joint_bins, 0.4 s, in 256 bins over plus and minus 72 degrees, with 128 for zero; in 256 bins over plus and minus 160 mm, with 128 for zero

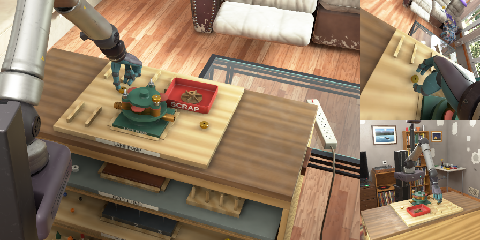R joints 3 49 -14 90 8 11 11, 647 -145 53, -8 5 -100, 88 -47 -10, 33, tips 14 22 124, 23 71 125, 6 71 125, -10 41 65, -22 39 60. Torso joints 786. Camera -941 -430 1107, 80 5 -60, 9 -100 3

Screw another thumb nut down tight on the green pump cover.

128 130 129 128 128 125 128 88 128 128 128 128 128 128 128 128 128 128 128 128 128 128 128 128
